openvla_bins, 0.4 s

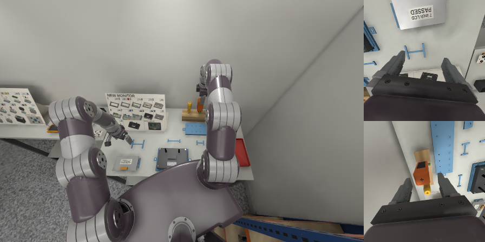R 138 -154 913, 0 55 84, -6 84 -55, 66. L -379 121 853, 0 54 84, -94 -29 19, 94. Base. Camera 926, 0 -55 -84

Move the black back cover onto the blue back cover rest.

105 150 108 127 155 167 179 128 128 128 128 128 128 255 128 128 128
